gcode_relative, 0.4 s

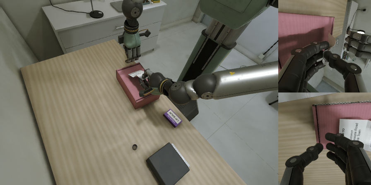R 555 -135 166, 0 -1 -100, 13 99 -1, 5, tips 0 -12 145, 23 10 146, 0 11 147, -23 10 146. L 569 4 149, -12 -82 -57, -9 -56 82, 0, tips 0 7 144, 23 -1 145, 0 -6 147, -23 -1 145. Base. Camera 880 279 625, -41 -39 -82, -78 62 10

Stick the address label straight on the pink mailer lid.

T1 G91 G1 X-5.4 Y23.3 Z-25.8 A0.0 B0.2 C-0.7 S5.3
T2 G91 G1 X0.4 Y3.9 Z-24.3
